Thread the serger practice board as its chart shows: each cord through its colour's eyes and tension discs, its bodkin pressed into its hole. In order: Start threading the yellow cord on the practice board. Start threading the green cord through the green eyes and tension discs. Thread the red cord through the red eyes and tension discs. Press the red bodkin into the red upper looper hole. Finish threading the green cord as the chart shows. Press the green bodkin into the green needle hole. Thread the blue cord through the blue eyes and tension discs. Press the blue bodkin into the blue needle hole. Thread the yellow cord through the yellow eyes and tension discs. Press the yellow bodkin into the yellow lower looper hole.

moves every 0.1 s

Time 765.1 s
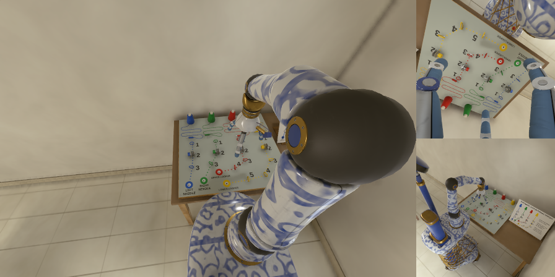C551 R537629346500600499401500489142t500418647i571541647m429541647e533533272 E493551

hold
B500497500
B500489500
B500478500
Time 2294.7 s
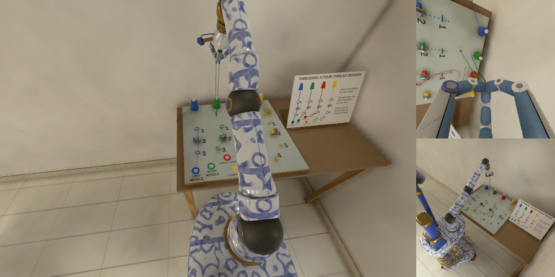C551 R512579424493591541518461590000t500494635i505504635m494504635e524570333 E494551

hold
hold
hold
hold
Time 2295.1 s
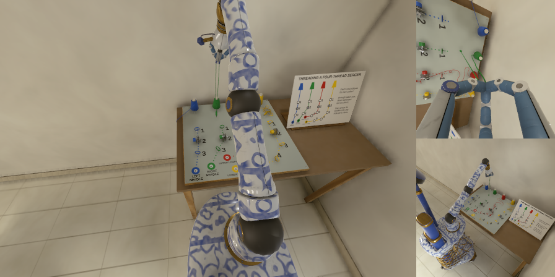C551 R512579424493591541518461590000t500494635i505504635m494504635e524570333 E494551

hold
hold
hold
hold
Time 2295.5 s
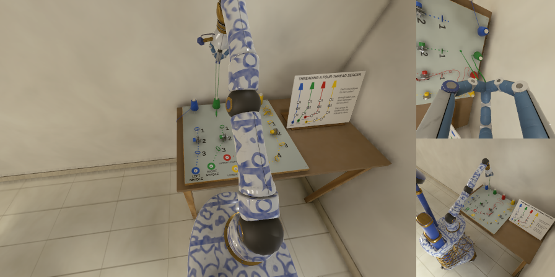C551 R512579424493591541518461590000t500494635i505504635m494504635e524570333 E494551

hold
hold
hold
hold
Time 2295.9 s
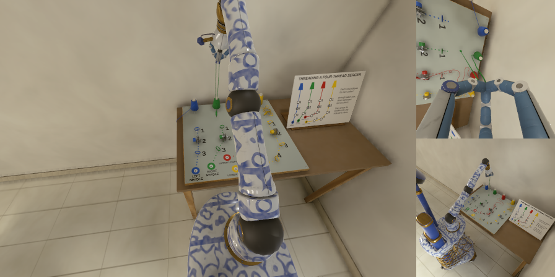C551 R512579424493591541518461590000t500494635i505504635m494504635e524570333 E494551

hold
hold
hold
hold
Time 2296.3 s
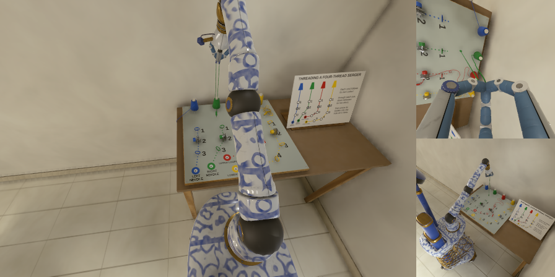C551 R512579424493591541518461590000t500494635i505504635m494504635e524570333 E494551

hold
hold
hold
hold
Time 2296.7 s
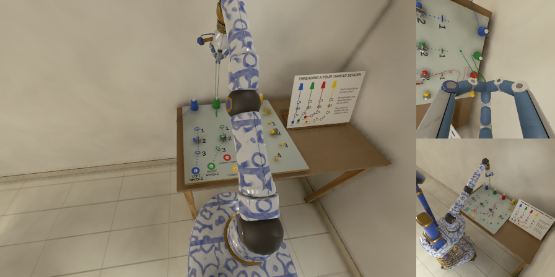C551 R512579424493591541518461590000t500494635i505504635m494504635e524570333 E494551

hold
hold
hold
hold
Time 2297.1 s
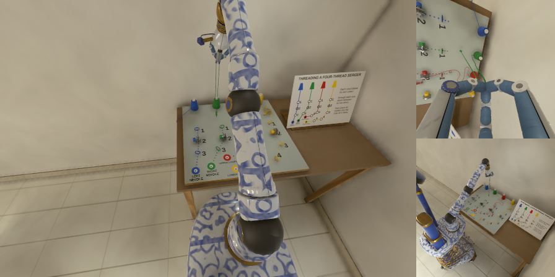C551 R512579424493591541518461590000t500494635i505504635m494504635e524570333 E494551

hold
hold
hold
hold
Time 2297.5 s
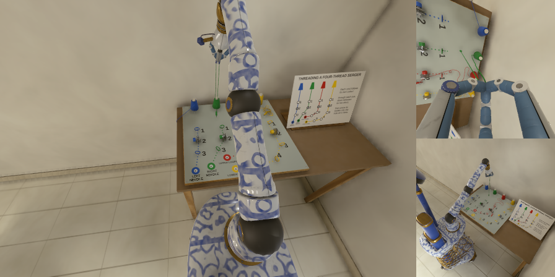C551 R512579424493591541518461590000t500494635i505504635m494504635e524570333 E494551

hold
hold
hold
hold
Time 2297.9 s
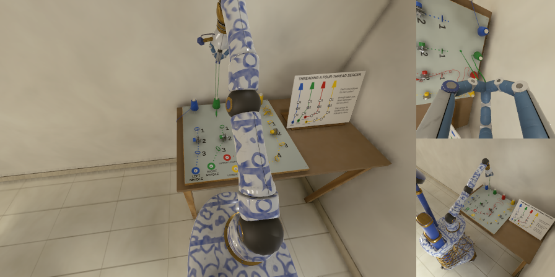C551 R512579424493591541518461590000t500494635i505504635m494504635e524570333 E494551

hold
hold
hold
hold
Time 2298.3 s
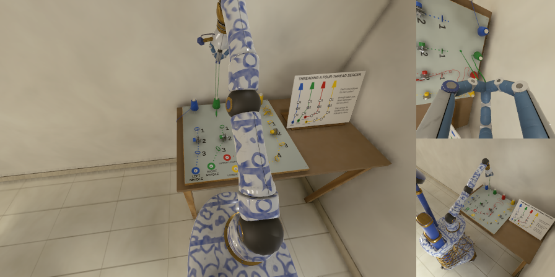C551 R512579424493591541518461590000t500494635i505504635m494504635e524570333 E494551

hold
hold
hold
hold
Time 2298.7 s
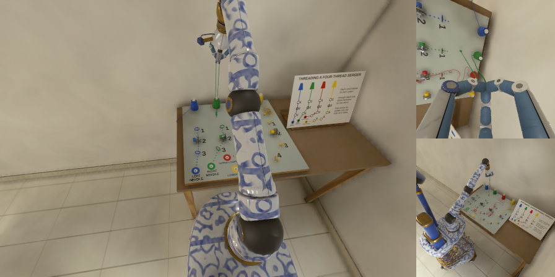C551 R512579424493591541518461590000t500494635i505504635m494504635e524570333 E494551

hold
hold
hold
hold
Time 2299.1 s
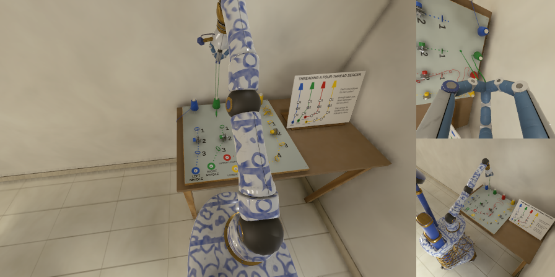C551 R512579424493591541518461590000t500494635i505504635m494504635e524570333 E494551

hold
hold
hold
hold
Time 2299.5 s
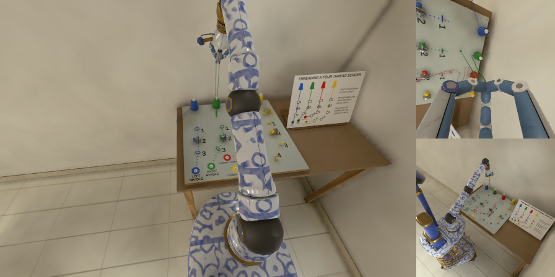C551 R512579424493591541518461590000t500494635i505504635m494504635e524570333 E494551

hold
R500499500e504489493
R501499499e508479486
Re506484488
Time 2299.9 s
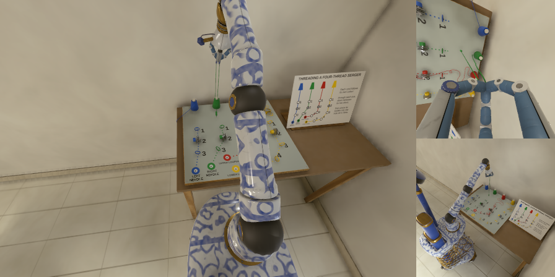C551 R513579423493591541518461590000t500494635i505504635m494504635e526566330 E494551

R501500499
R501500499
hold
R501499498
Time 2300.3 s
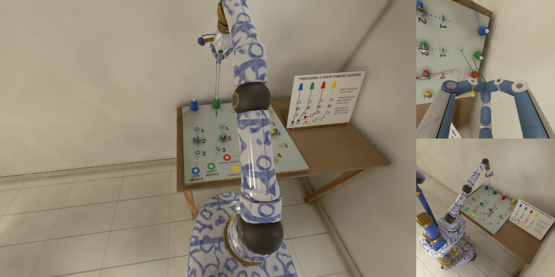C551 R513579423493591541518461590000t500494635i505504635m494504635e527562327 E494551

R501500499
R502500498
R502500498
R502500498
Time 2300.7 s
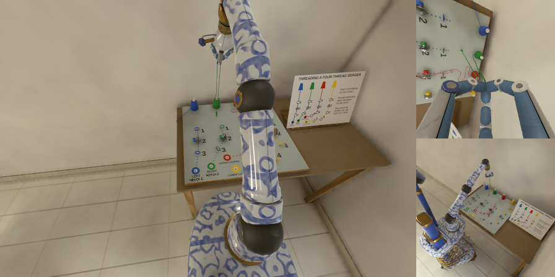C551 R514580422493591541518461590000t500494635i505504635m494504635e528560325 E494551

R502500498
R502499498
R502499498
R502500498
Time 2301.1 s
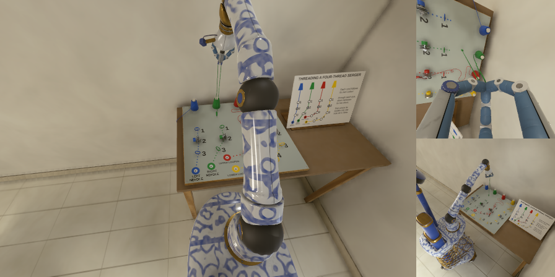C551 R514580421493591541518461590000t500494635i505504635m494504635e529558323 E494551

R502500498
R502499498
R502500498
R502500498
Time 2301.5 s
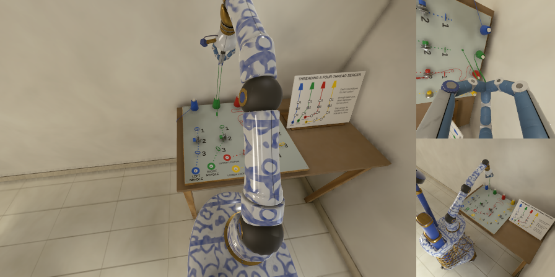C551 R515580420493591541518461590000t500494635i505504635m494504635e530556322 E494551

R502499498
R502499498
R502500498
R502500498
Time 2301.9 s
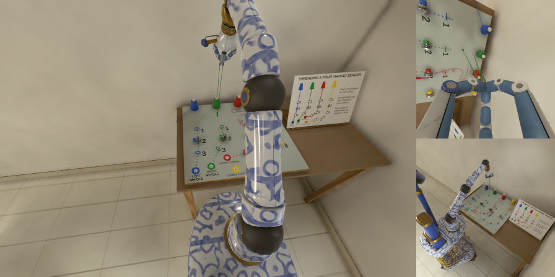C551 R516580420493591541518461590000t500494635i505504635m494504635e531555320 E494551

R502500498
R502500498
R502501498
R502501498
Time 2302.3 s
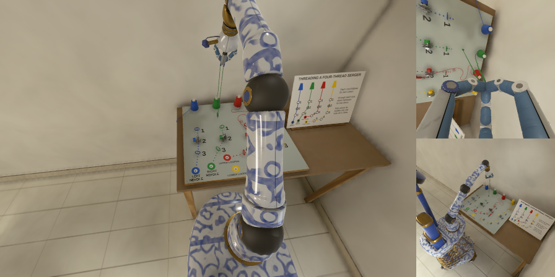C551 R517580419493591541518461590000t500494635i505504635m494504635e531553319 E494551

R501501498
R501502499
R501502499
R501502499
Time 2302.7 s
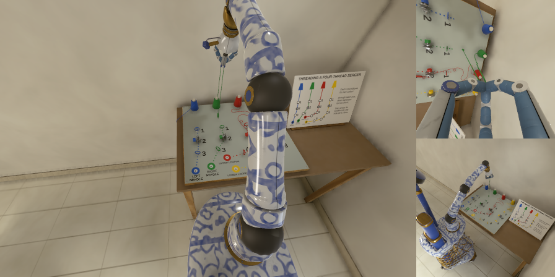C551 R517581418493591541518461590000t500494635i505504635m494504635e532552317 E494551

R501501499
hold
hold
hold
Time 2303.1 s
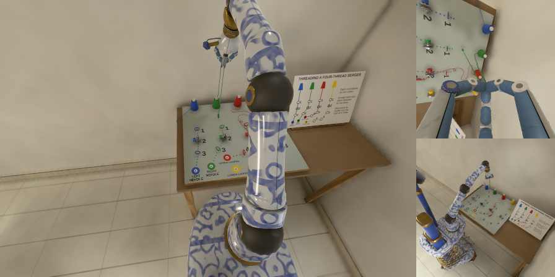C551 R518581418493591541518461590000t500494635i505504635m494504635e532552317 E494551

hold
R500502500
R500503499
R500502499
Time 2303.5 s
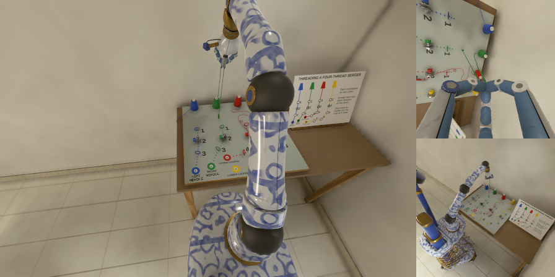C551 R518582418493591541518461590000t500494635i505504635m494504635e532551316 E494551

R499501500
R498502501
R498502501
R498501500
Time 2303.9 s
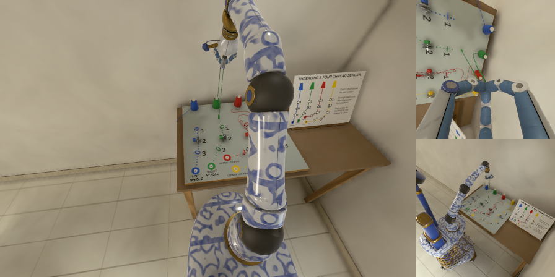C551 R517583418493591541518461590000t500494635i505504635m494504635e532551316 E494551

R498501500
R498501500
R498501500
R498500501
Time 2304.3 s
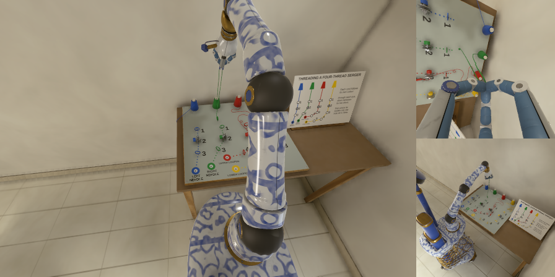C551 R516583418493591541518461590000t500494635i505504635m494504635e532551316 E494551

R497500501
hold
R498500500
R497500500
